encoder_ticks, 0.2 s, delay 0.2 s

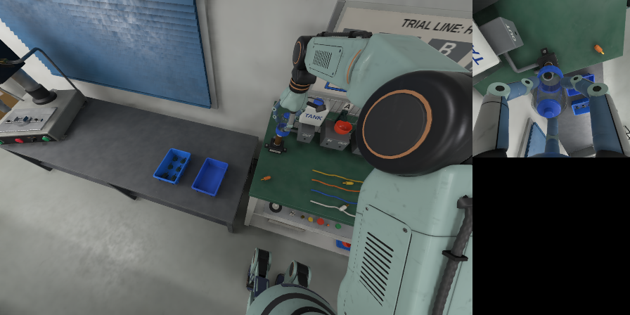R joints -19 30 71 -3 69 -111, 538 189 185, 0 1 -100, -66 75 0, 42, tips 0 -30 146, 23 12 145, -24 18 146. Torso joints 192. Base. Camera 43 231 647, 51 17 -84, 31 -95 0
1827,2384,2853,2010,2838,786,42,0,-30,146,23,12,145,-24,18,146,192,0,0,2048

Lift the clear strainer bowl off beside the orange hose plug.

1833,2237,3087,2007,2756,1291,27,0,-5,134,-4,-2,129,3,-8,127,192,0,0,2048
